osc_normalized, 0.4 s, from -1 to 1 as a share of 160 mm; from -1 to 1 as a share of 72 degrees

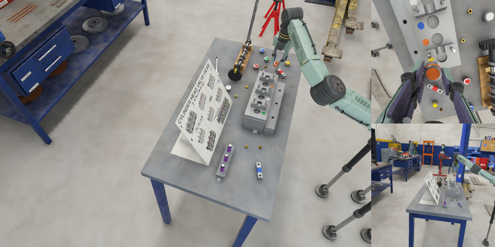R 680 -336 227, 0 0 -100, 86 -50 0, 29. Base. Camera 976 756 1107, 10 -59 -80, -99 -13 -3

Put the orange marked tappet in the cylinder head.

[0.175, 0.184, -0.091, -0.005, 0.002, 0.011, 0.68, 0.000, 0.000, 0.000]
